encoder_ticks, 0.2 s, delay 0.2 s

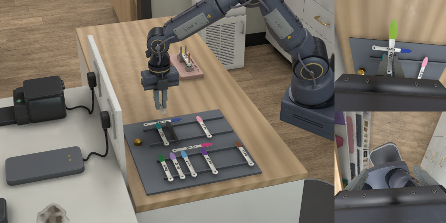R joints -30 -13 4 114 -16 90 53, 251 -169 281, 0 0 -100, -31 -95 0, 110. L joints 36 25 -10 83 -11 59 -74, 379 556 80, 0 0 -100, -55 -84 0, 11. Torso joints 495. Base. Camera -667 1672 1000, 57 -63 -53, -75 -66 -2
1704,1903,2088,3343,1871,3076,2651,110,2459,2327,1932,2996,1920,2715,1212,11,495,0,0,2048

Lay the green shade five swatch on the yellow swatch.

1704,1903,2088,3343,1871,3075,2650,110,2314,2310,1946,3056,1873,2719,1391,8,495,0,0,2048
